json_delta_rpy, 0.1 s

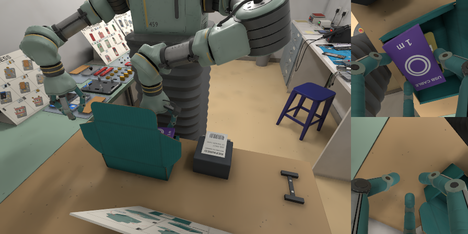R 424 -252 176, 1 0 -100, -17 99 0, 36, tips 0 -26 146, 22 13 147, -22 13 146. L 383 58 130, -1 2 -100, 99 12 -1, 69, tips 0 50 147, 32 -21 147, -32 -21 147. Base. Camera 826 277 555, -75 -26 -61, -30 95 -4

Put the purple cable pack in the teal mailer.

{"left": {"position": {"x": 2.7, "y": -4.0, "z": -12.1}, "rotation": {"roll": -0.3, "pitch": 0.2, "yaw": -1.0}, "grip": 0.47}}
